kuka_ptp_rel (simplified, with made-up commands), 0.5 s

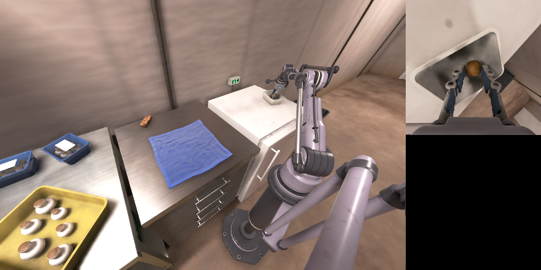R joints 60 62 104 0 67 -92, 373 -650 28, 20 -34 -92, 48 -78 39, 35. Camera 59 422 521, 52 -51 -69, -70 -72 0

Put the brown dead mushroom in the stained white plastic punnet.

PTP_REL {A1 0.00, A2 0.98, A3 1.67, A4 0.00, A5 0.01, A6 0.00}
GRIP(31.8)
